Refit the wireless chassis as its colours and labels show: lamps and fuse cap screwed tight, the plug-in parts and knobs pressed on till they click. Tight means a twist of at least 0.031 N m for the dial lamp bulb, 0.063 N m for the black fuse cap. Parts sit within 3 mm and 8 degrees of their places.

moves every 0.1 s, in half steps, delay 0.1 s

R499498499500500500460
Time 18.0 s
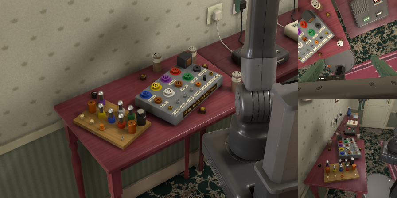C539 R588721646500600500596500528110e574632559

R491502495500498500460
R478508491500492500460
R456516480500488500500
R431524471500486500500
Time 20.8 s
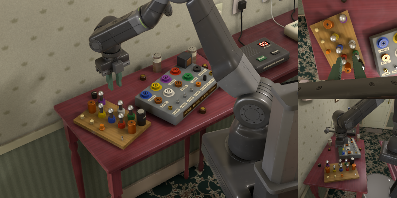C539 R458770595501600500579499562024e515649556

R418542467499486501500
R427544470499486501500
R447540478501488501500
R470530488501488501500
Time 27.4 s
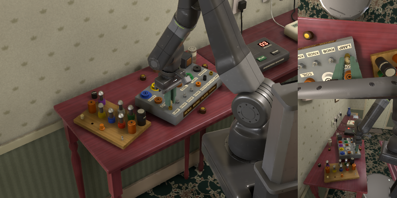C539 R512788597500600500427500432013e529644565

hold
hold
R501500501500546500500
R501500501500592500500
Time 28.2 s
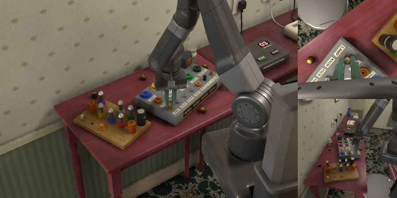C539 R512789596500600500401500511013e529644566

R503500500500610500500
R503500500500608500500
R503500500500608500500
R503500500500610500500
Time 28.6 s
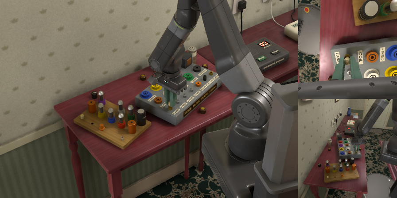C539 R512789596500600500442500581013e529644566

R503500500500610500500
R503500500500610500500
R503500500499610501500
R503500500499608501500
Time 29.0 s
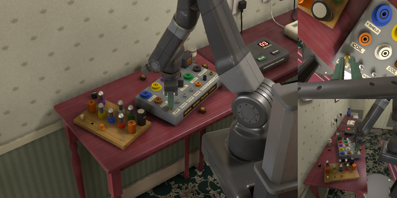C539 R512789596500600501522499598013e529644566

R503500500500608500500
R503500500500610500500
R503500500500610500500
R503500500500610500500
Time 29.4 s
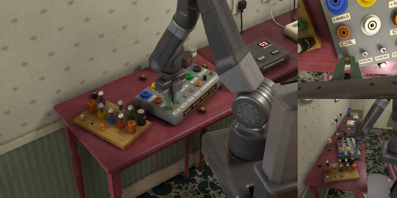C539 R512789596500600500587500549013e528645566

R503500500500608500500
R503500500501608501500
R501500499501610501500
R501500499500610500500
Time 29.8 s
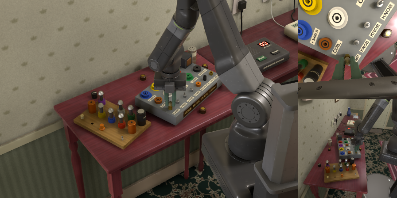C539 R512789596500600500595500469013e528645565

R503500500499610501500
R503500500501610501500
R503500500501608501500
R503500500500608500500
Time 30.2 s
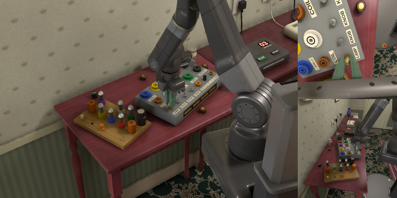C539 R512789596500600500541500409013e528645566

R501500501500610500500
R501498501501602499511
R503498500500566500500
R503498500501526501500
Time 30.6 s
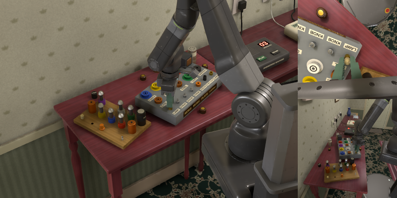C539 R512789596500600499466500406013e528645566

R501498499503506500500
hold
R501500499500500500500
hold
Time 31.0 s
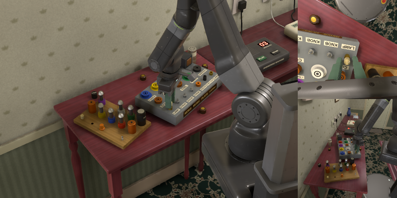C539 R512789596500600500460500408024e528645566

hold
hold
R501498501500454500500
R501498501500408500500
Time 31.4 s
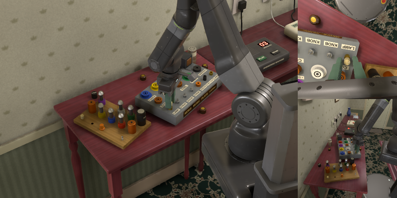C539 R512789596500600500473500404024e528645566

R501500499500392500500
R501500499500390500500
R503500500500390500500
R503498500500392500500
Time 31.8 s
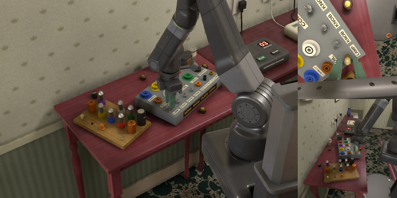C539 R512789596500600500553500415024e528645566

R501498499500392500500
R501500499500390500500
R503500500500390500500
R503498500500392500500
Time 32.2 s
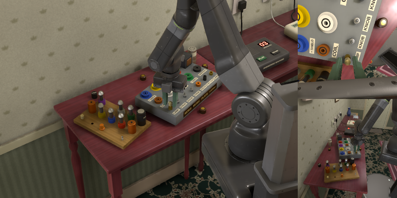C539 R512789596500600500599500483024e528645566

R501498499500392500500
R501500499500390500500
R503500500500390500500
R503498500500390500500
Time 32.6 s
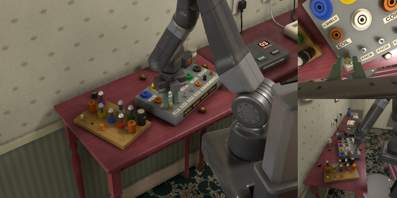C539 R512789596500600500579500561024e528645566

R501498499500392500500
R501500499500392500500
R501500501500390500500
R501498501501390501500
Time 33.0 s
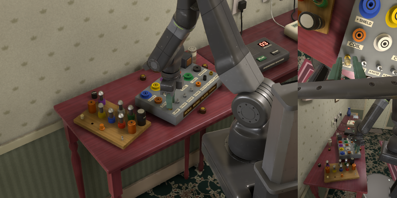C539 R512789596500600500507500600024e528645566

R501498499501392501500
R501500499501392499500
R501500499501390499500
R501498499500390500500
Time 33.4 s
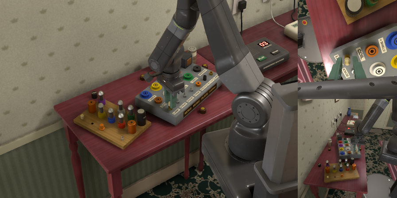C539 R512789596500600500431500572024e528645566

R503498500500390500500
R503500500500398500485
R503500500500438500500
R501498499500480500500
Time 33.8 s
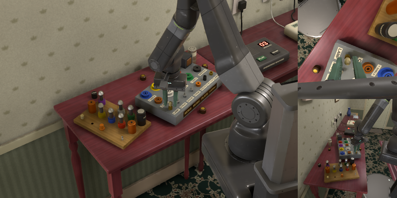C539 R512789596500600500401500512024e528645566

R501498499
R501500499500500500500
hold
R501500499500500500494
hold
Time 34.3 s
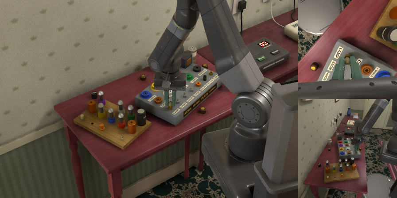C539 R512789596501600500401501511013e528645566

hold
R503500500500546503500
R503500500500592503500
R501500499500608500500
